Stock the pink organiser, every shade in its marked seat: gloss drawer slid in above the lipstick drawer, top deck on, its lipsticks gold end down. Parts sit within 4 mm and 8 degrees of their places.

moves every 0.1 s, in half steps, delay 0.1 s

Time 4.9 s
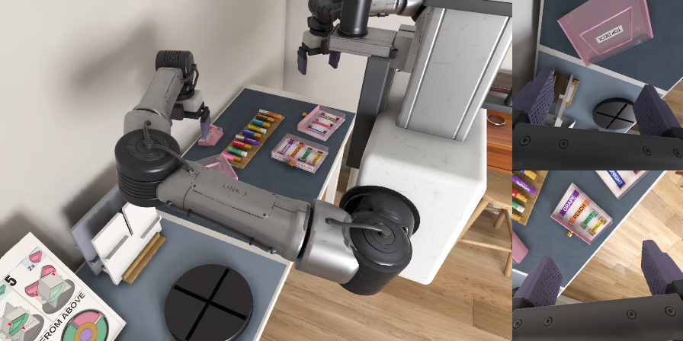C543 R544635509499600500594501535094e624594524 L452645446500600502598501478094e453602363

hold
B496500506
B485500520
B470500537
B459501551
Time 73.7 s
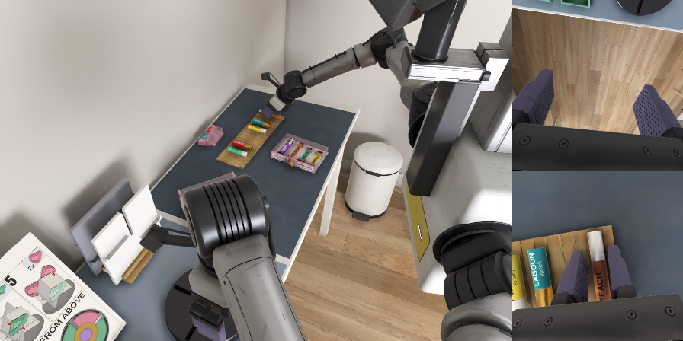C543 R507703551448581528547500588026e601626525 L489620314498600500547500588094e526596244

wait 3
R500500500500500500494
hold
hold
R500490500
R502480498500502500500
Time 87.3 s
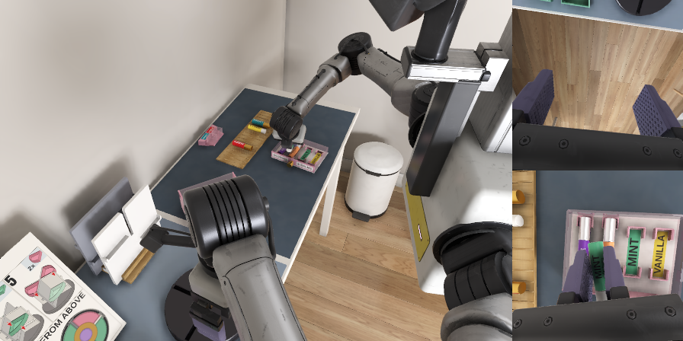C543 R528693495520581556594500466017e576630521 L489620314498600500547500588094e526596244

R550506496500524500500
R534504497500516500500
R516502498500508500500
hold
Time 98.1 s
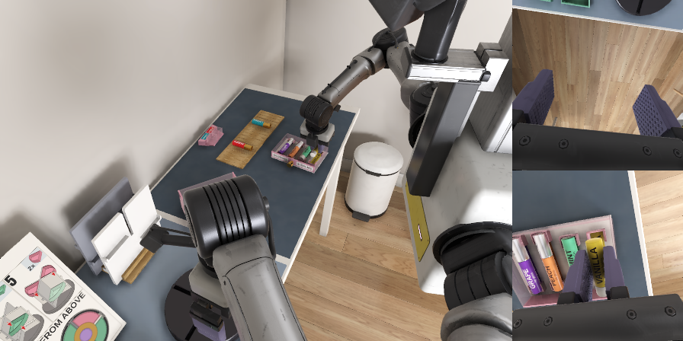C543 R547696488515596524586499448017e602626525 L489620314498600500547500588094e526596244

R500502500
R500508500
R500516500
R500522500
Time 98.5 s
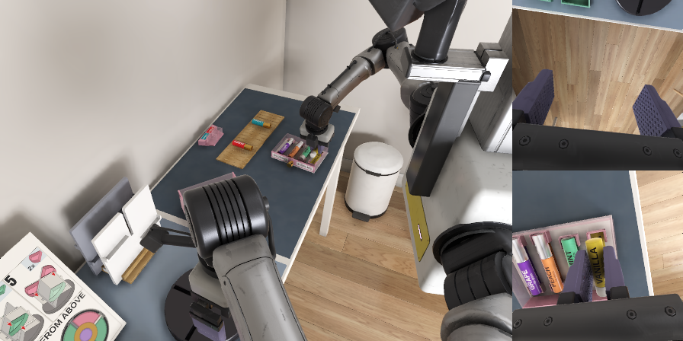C543 R547697488515596524586499448017e602627525 L489620314498600500547500588094e526596244

R500528500
R500526500e486498502
R500520500e488500498
R498514500
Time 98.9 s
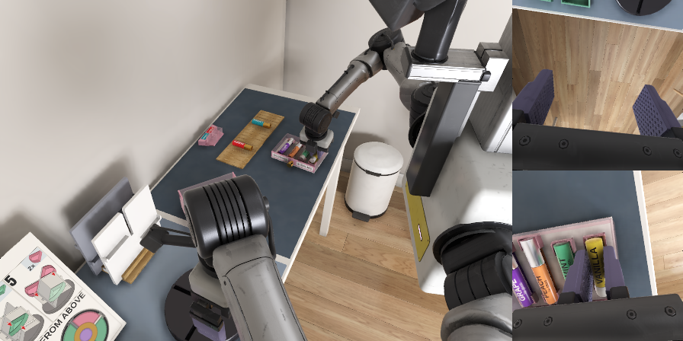C543 R547702488515596524586500448017e599627525 L489620314498600500547500588094e526596244

R502512500
hold
hold
hold
R500500500500500500510
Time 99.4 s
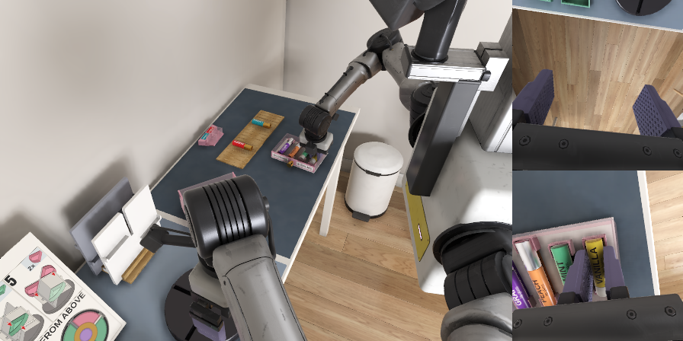C543 R547704488515596524586500449017e599628525 L489620314498600500547500588094e526596244

R500500500500500500504
R498498500
R498492500
R498482500500498500500
R498470500500494500500
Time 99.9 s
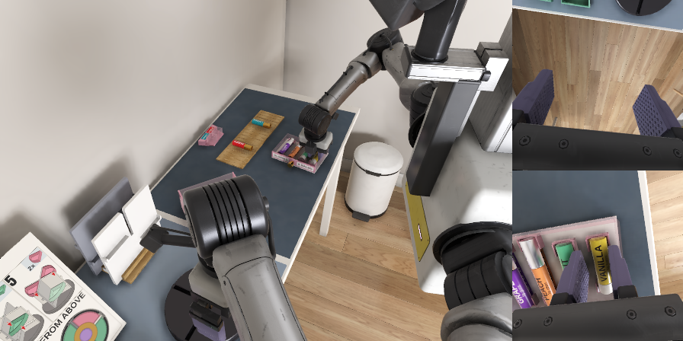C543 R547703488515596524586500449025e599628525 L489620314498600500547500588094e526596244

R492462499498488502500
R486462498496478503500
R484470498496470503500
R482480499494466503500
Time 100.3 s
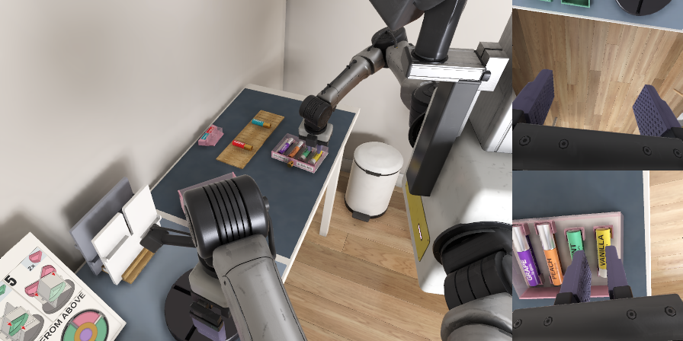C543 R545695488511596524592500460021e601626525 L489620314498600501547500588094e526596244

R482488499494464501489
R481492497494464501500
R479496497492464501500
R479498497492464501500
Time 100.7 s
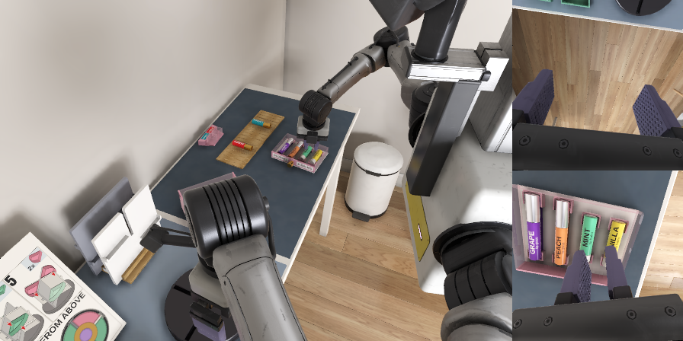C543 R541693488503598522599500486016e602625525 L489620314498600500547500588094e526596244

R481498497494464501500
R481500497494464501500
R481500497492464499500
R481500497492464499500
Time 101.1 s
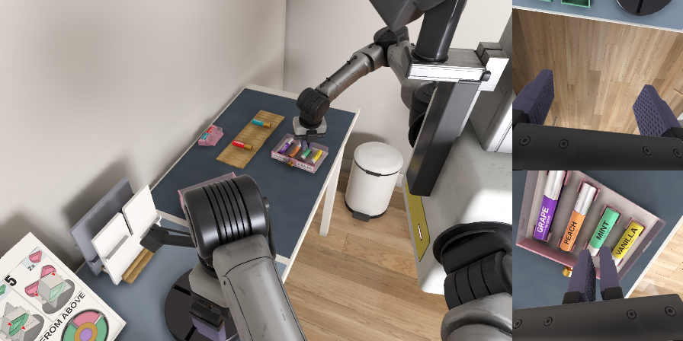C543 R537693487498599517599500514010e602625525 L489620314498600500547500588094e526596244

R481500497494464499500
R481502495494464499500
R479502495493464497500
R479502497493466497500
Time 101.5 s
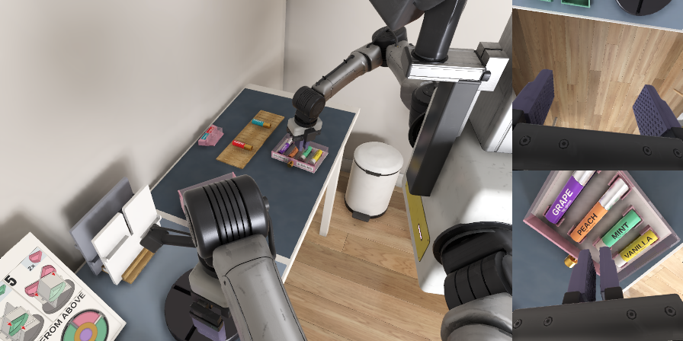C543 R532693486495599510591500541010e601625525 L489620314498600500547500588094e526596244

R479502497493464497500
R477504497495464497500
R475504496495464497500e472496500
R475504496495464497500
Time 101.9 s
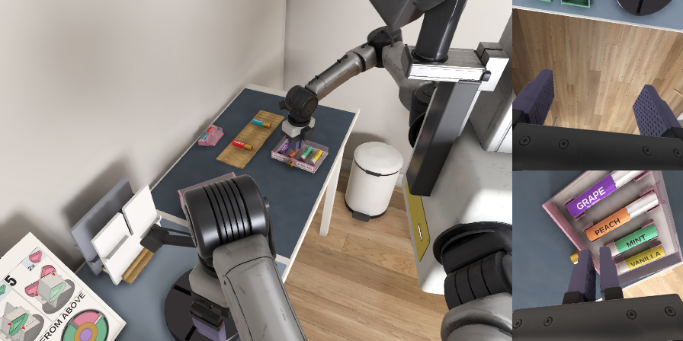C543 R527694485496600505577500564010e597626525 L489620314498600500547500588094e526596244

R473506496495464495500
R473508496495466495500
R475508496497472496500
R482506499498482498500
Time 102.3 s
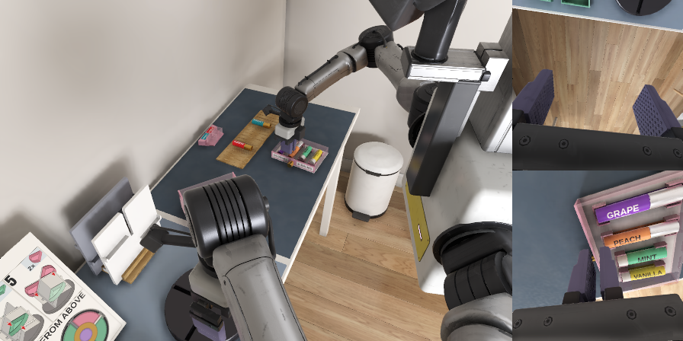C543 R522695485499600501558500582010e590626524 L489620314498600500547500588094e526596244

R490504500500490498500
hold
R500500498500498500500
hold
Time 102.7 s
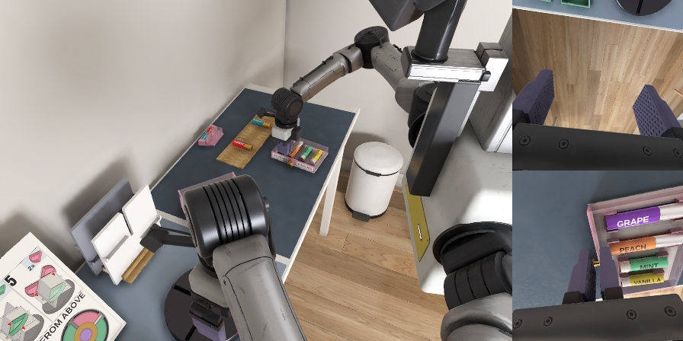C543 R520696484500600500552500586010e587626524 L489620314498600500547500588094e526596244

hold
R500508500
R500520500
R500530500
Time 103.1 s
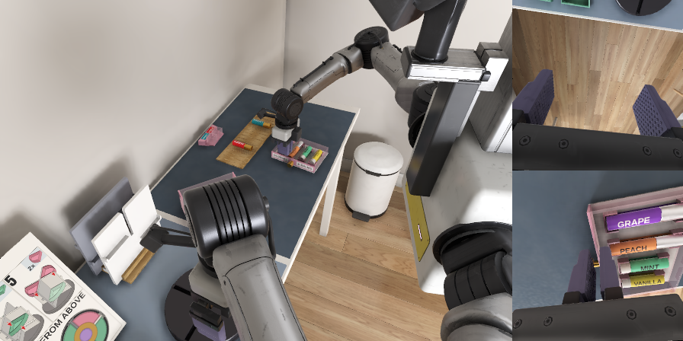C543 R520697484500600500551500586010e587626524 L489620314498600501547500588094e526596244

R502534500
R502528500
R500518500
R500508500
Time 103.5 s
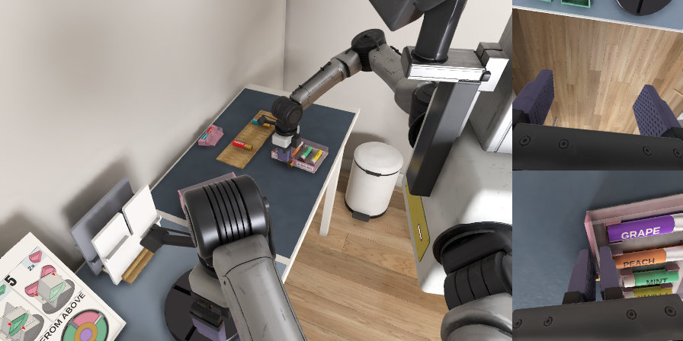C543 R520703484500600500551500586010e586628524 L489620314498600500547500588094e526596244

R500502500
hold
R500500500500500500491
hold
R500502500
hold
R500500500
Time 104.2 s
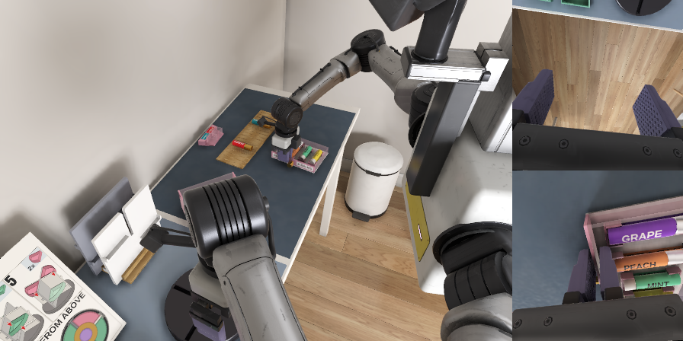C543 R520704484500600500551500586006e585628524 L489620314498600500547500588094e526596244

hold
hold
hold
R500492500
R500484500
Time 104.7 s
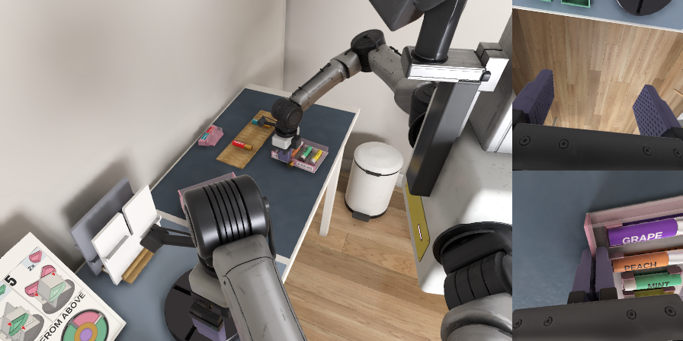C543 R520704484500600500551500586003e585628524 L489620314498600500547500588094e526596244

R500474500
R500464500
R498456502
R498454502
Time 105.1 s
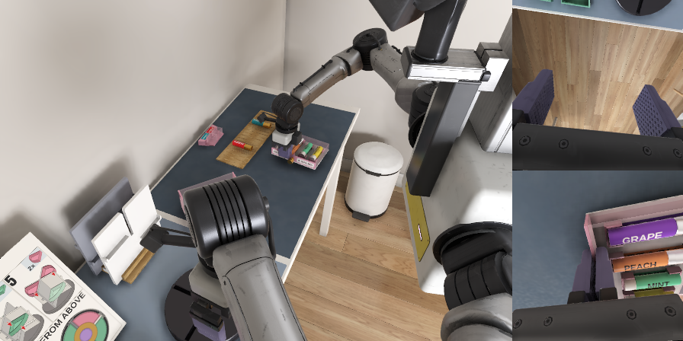C543 R520699484500600500551500586003e587627524 L489620314498600500547500588094e526596244

R496452501500504498500
R490448500500508498500
R478446499500518500500
R465448499502528500500
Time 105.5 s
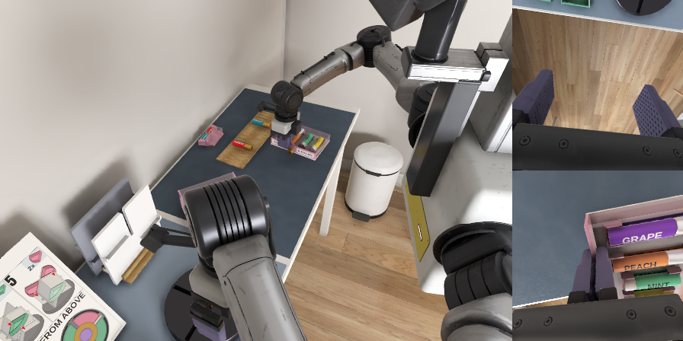C543 R519688484500600500554500584003e588625524 L489620314498600500547500588094e526596244

R453458497502540500500
R441468497500550500500e446484492
R433478498500558498500
R429488497502562498500
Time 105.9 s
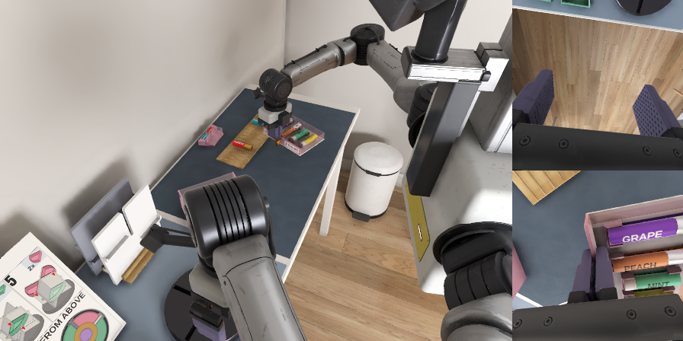C543 R509679484500600500576500565003e580622523 L489620314498600500547500588094e526596244

R427496497502562500500
R427498497500564500500
R429498497500564500500
R427500497502564500500
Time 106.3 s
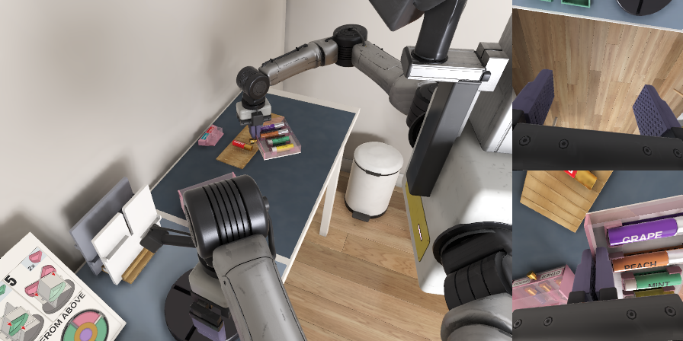C543 R493678483501600500598499522003e566622519 L489620314498600500547500588094e526596244

R426500495502564500500e437498469
R426498495500564500500e438496467
R427496497500564500500e442500464
R427498497500564498500e441502460
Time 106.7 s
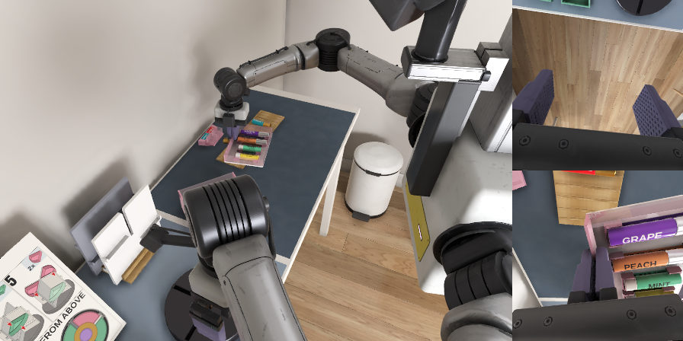C543 R477678482501600500596499473003e552622512 L489620314498600500547500588094e526596244

R427500497500564498500e441500456
R427502497500564500500e440504453
R431508496500562500500e446508452
R437522496500556500500e452516451
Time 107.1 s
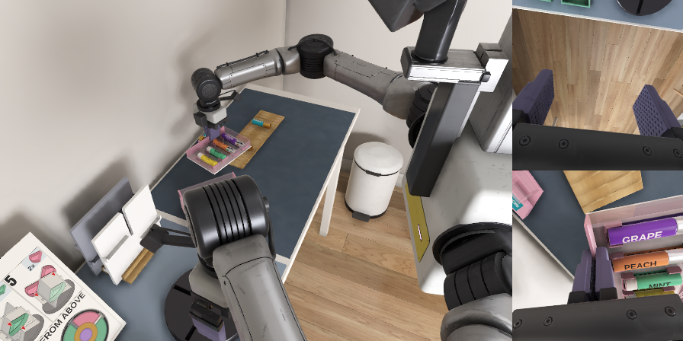C543 R461678481501600500572499430003e539623502 L489620314498600500547500588094e526596244

R455542495500542500500e463522459
R473556494498526502500
R494556487498512502500
R509546478
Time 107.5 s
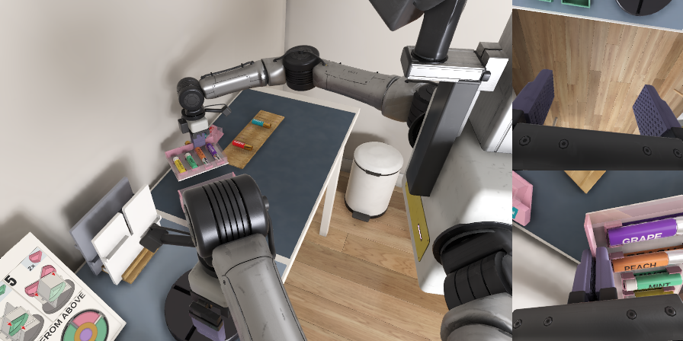C543 R450686480501600499545499411003e530627493 L489619314498600500547500588094e526595244

R511526476500500500500
R509510482
R505500491
hold
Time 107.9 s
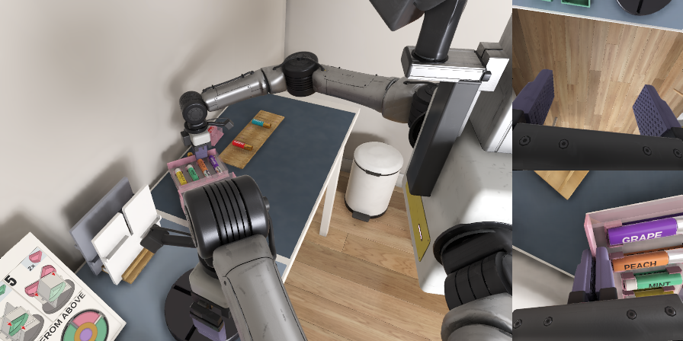C543 R452693475501600499544499410003e530631493 L489620314498600500547500588094e526596244

hold
R500498500498500500500
R500498498
R501498496
R503498493
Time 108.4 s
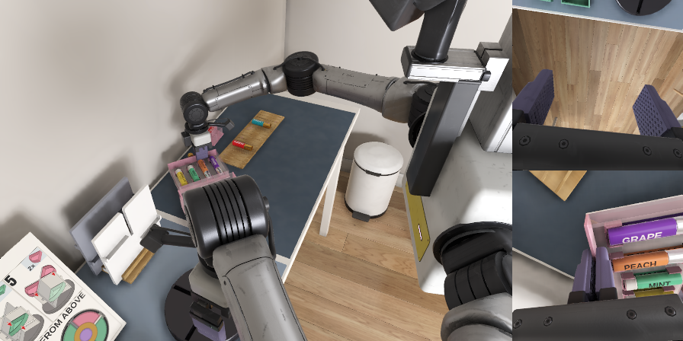C543 R452693475501600499544499410003e530631493 L489620314498600500547500588094e526596244

R505498491
R506498487
R508498485
R507498483
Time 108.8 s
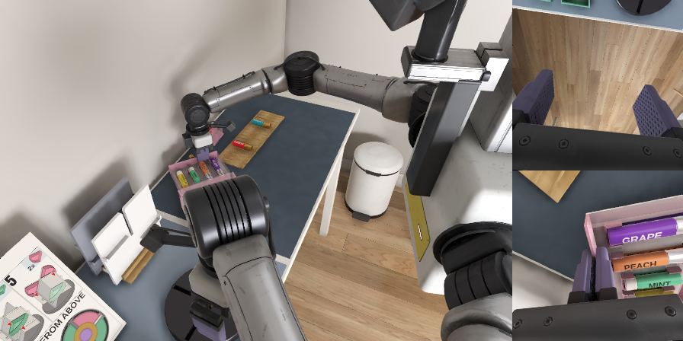C543 R454693473501600499544499410003e531631494 L489620314498600500547500588094e526596244

R507500483
R505500483
R506498487
R505498491
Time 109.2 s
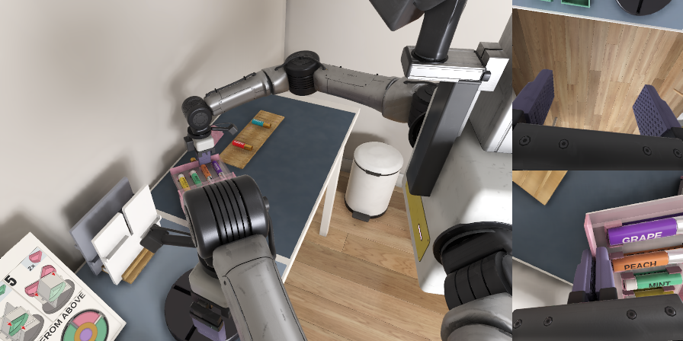C543 R455693469501600499544499410003e531631494 L489620314498600500547500588094e526596244

R501498496
hold
hold
hold
R505498491
